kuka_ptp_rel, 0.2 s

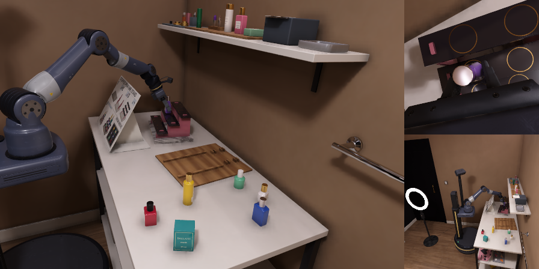R joints -20 61 51 -25 47 52, 734 167 127, 46 -16 -87, -33 -94 0, 40. Torso joints 499. Base. Camera 8 -1103 605, 56 73 -40, 81 -58 7

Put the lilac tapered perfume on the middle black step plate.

PTP_REL {A1 0.02, A2 0.41, A3 0.10, A4 -0.20, A5 -0.47, A6 0.27}
GRIP(30.0)
